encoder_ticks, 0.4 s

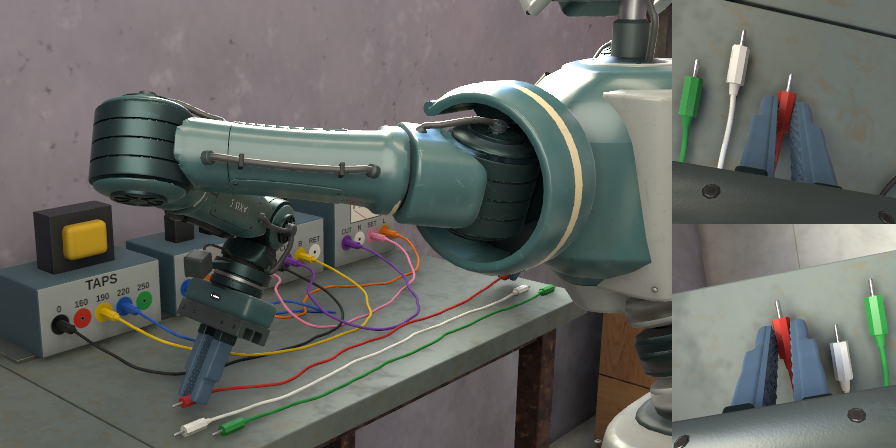R joints 106 49 -127 124 -106 92 -17, 364 -302 808, 4 -49 -87, -100 -5 -1, 12. L joints 105 55 -127 124 -108 93 -21, 360 336 808, 1 50 -87, 100 -2 0, 11. Torso joints 302. Base. Camera -443 943 1253, 67 -70 -24, -72 -69 0
3248,2602,605,3463,845,3091,1856,12,3243,2679,607,3464,814,3109,1807,11,302,0,0,2048

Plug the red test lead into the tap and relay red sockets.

3301,2521,679,3483,888,3118,1736,0,3320,2699,641,3506,808,3121,1619,0,302,0,0,2048
